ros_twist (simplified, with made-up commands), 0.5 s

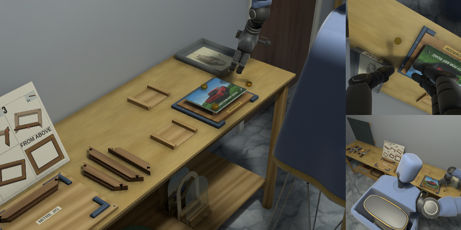R 620 -322 123, 32 -4 -95, -39 91 -17, 43, tips 0 -34 176, 15 32 177, -15 32 178. Base. Camera -494 1402 1253, 53 -63 -56, -76 -65 0

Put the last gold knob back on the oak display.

twist: {linear: {x: -0.043, y: -0.099, z: -0.058}, angular: {x: -0.15, y: 0.55, z: 1.24}}
gripper: {position: 0.043}
thumb: {thumb_x: 0.000, thumb_y: 0.000, thumb_z: 0.000}
index: {index_x: 0.000, index_y: 0.000, index_z: 0.000}
middle: {middle_x: 0.000, middle_y: 0.000, middle_z: 0.000}
cmd_vel: {linear: {x: 0.000, y: 0.000}, angular: {z: 0.000}}
